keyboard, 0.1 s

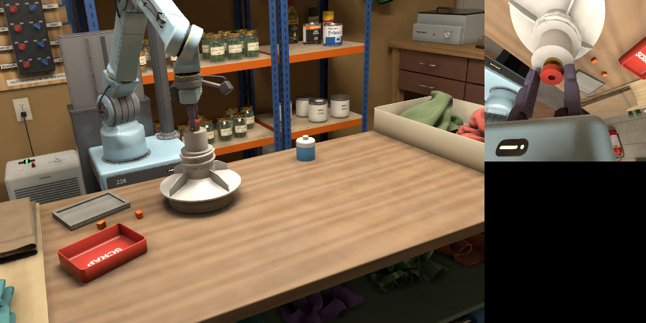R -139 310 1065, 0 100 0, -2 0 -100, 35. Base. Camera 521, -2 37 93, 100 6 0

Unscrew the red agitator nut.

> a3 w1 e12
